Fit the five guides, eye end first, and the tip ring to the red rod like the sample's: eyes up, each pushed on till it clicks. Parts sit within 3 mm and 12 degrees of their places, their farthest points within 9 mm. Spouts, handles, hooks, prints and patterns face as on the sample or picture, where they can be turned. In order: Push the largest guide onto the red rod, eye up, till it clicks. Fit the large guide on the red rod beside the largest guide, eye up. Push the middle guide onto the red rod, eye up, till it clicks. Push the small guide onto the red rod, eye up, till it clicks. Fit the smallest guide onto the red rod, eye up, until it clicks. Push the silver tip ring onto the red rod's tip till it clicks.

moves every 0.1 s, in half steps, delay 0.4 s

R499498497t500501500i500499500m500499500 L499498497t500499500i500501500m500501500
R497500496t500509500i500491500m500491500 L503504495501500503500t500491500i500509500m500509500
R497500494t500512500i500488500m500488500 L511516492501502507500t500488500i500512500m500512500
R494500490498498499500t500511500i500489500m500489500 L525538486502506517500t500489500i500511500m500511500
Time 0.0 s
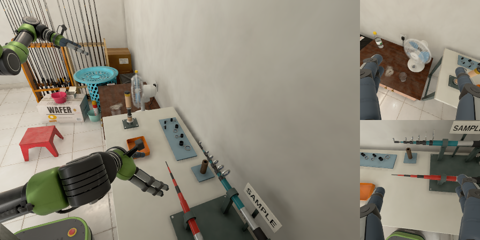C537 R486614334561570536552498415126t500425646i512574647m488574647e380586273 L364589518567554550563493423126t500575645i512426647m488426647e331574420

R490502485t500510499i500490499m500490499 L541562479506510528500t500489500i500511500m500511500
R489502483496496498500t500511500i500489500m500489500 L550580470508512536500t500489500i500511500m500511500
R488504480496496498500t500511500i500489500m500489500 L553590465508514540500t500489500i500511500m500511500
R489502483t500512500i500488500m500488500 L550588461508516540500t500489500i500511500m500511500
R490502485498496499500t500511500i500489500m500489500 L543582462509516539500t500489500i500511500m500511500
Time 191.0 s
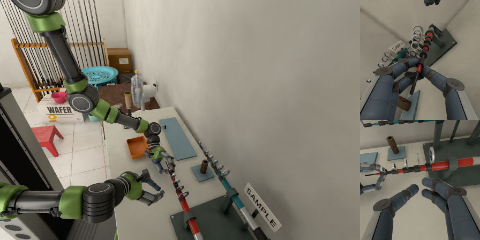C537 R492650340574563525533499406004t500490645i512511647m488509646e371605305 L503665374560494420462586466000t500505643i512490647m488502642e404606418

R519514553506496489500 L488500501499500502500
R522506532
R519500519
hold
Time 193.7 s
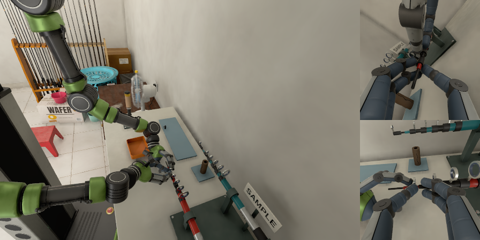C537 R499658366582547534539500408005t500488646i512510646m488510647e382607303 L502665376559494420464587467005t500512644i512485647m488494643e404606418

L498498499506500489500
hold
hold
hold
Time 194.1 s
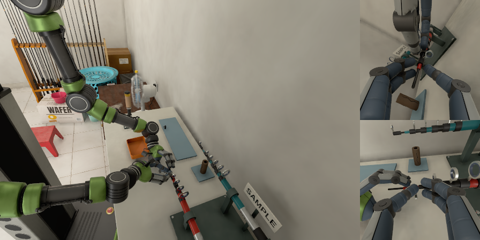C537 R499658366582547534538500408004t500489646i512510646m488510647e382607303 L502665376558491419474592471014t500516645i512484646m488486646e402606418

hold
hold
hold
R498500499
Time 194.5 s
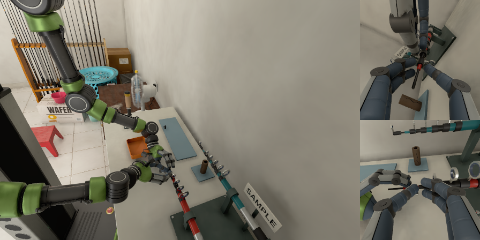C537 R499658366582547534539500408004t500489646i512510646m488510647e382607303 L502665376558491419477594473014t500516645i512485647m488485647e401607418

hold
hold
hold
hold
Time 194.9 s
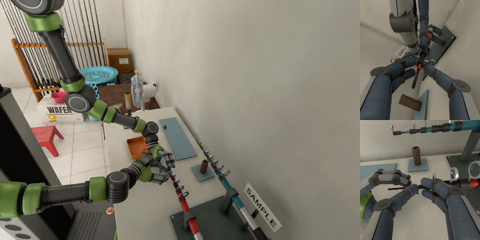C537 R499658366582547534539500408004t500489646i512510646m488510647e382607303 L502665376558491419477594473014t500516645i512485646m488485647e401607418

hold
hold
hold
hold
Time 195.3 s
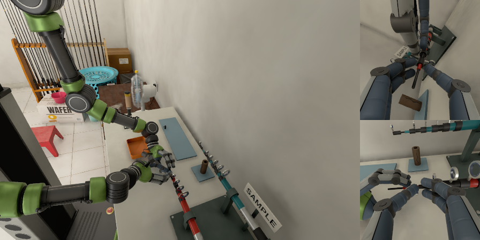C537 R499659366582547534539500408004t500489646i512510646m488510647e382607303 L502665376558491419477594473014t500516645i512485647m488485647e401607418

hold
hold
hold
hold
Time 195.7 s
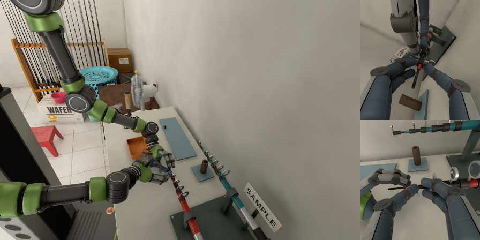C537 R499659366582547534539500408004t500489646i512510646m488510647e382607303 L502665376558491419477594473014t500516645i512485647m488485647e401607418

hold
hold
hold
hold
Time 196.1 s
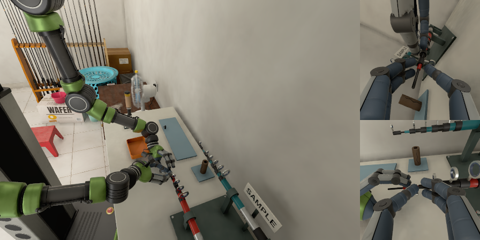C537 R499659366582547534539500408004t500489646i512510646m488510647e382607303 L502665376558491419477594473014t500516645i512485646m488485647e401607418

hold
hold
hold
hold
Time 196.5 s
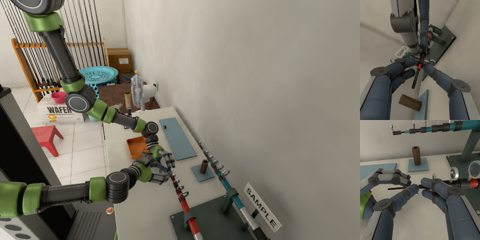C537 R499659366582547534539500408004t500489646i512510646m488510647e382607303 L502665376558491419477594473014t500516645i512485646m488485647e401607418

hold
hold
hold
hold
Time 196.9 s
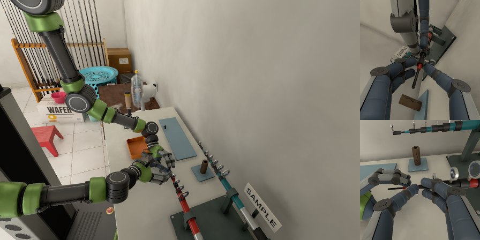C537 R499659366582547534539500408004t500489646i512510646m488510647e382607303 L502665376558491419477594473014t500516645i512485646m488485647e401607418

hold
hold
hold
hold
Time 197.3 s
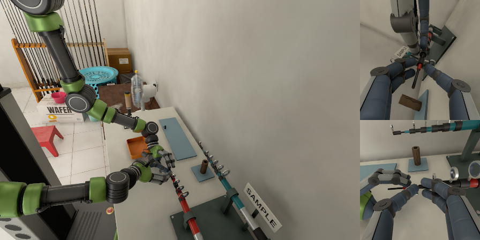C537 R499659366582547534539500408004t500489646i512510646m488510647e382607303 L502665376558491419477594473014t500516645i512485646m488485647e401607418

hold
hold
hold
hold
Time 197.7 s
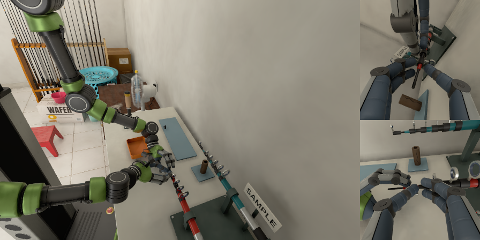C537 R499659366582547534539500408004t500489646i512510646m488510647e382607303 L502665376558491419477594473014t500516645i512485646m488485647e401607418

hold
hold
hold
hold
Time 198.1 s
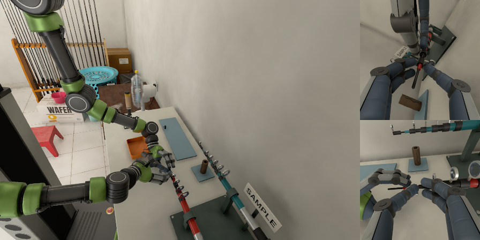C537 R499659366582547534539500408004t500489646i512510646m488510647e382607303 L502665376558491419477594473014t500516645i512485646m488485647e401607418

hold
hold
hold
hold
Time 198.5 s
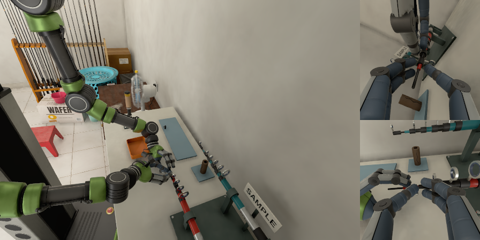C537 R499659366582547534539500408004t500489646i512510646m488510647e382607303 L502665376558491419477594473014t500516645i512485646m488485647e401607418

hold
hold
R490494497 L498498499498500504500t500502500i500498500m500498500
R481488490 L498498499494500511500
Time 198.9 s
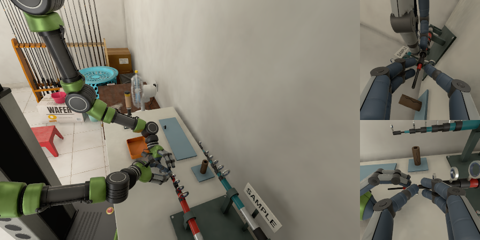C537 R499659366582547534539500408004t500489646i512510646m488510647e382607303 L502665376558491419477594473014t500516645i512485646m488485647e401607418

R466478475499502502500 L499498497491500522500t500502500m500498500
R459468458497502505500t500496500i500504500m500504500 L499498497487498529500
R462462430493504512500t500492500i500507500m500507500 L499498497485496537500
R475458405491506518500i500507500m500507500 L498498499483494541500
